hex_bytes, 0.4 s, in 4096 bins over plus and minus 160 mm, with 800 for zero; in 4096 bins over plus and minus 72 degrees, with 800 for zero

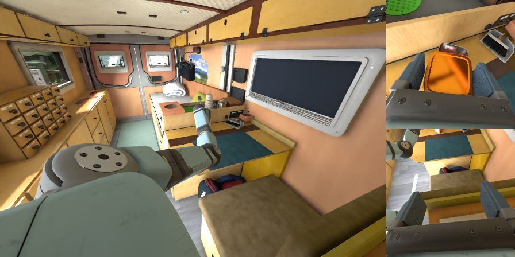R 447 160 105, -20 42 88, 95 -12 28, 94. L 80 406 998, 24 50 83, 97 -7 -24, 81. Camera 566, 0 47 88, 100 0 0

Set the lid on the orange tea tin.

8008008008008008000008E28599FB7C57F280933E
